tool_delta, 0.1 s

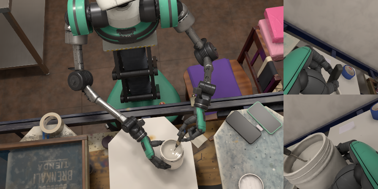R -15 1575 441, 92 38 -11, -12 0 -99, 96, tips 15 -9 124, 21 104 124, 4 102 126, -13 100 122, -28 100 105. L 42 1403 464, -80 39 -47, -50 0 86, 4, tips 15 -34 123, 16 -61 125, 7 -44 63, -10 -42 56, -22 -42 51. Camera 1657, -8 90 42, 100 9 0

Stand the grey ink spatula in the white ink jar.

R500501500500500501487t501517504i500492503m500493500r500498500l500498501 L473499510500501500496t502481493i503519493m500500500r500501501l500500500
